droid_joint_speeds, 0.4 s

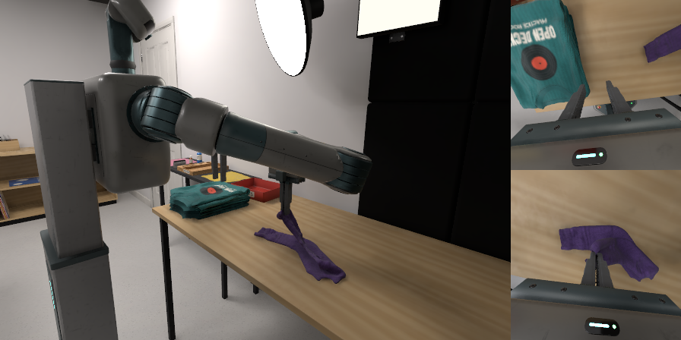R joints 67 41 -75 117 -106 97 -116, 523 -183 130, 0 0 -100, 15 -99 0, 4. L joints 82 41 -86 129 85 -93 87, 466 161 198, 0 0 -100, 0 -100 0, 51. Torso joints 752. Base. Camera -214 -867 512, 64 74 -22, 76 -65 0

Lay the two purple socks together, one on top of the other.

[-0.03, -0.06, -0.03, -0.03, -0.05, -0.02, 0.07, 0.97, 0.00, 0.00, 0.00, 0.00, 0.00, 0.00, 0.00, 0.61, 0.000, 0.000, 0.000, 0.000]
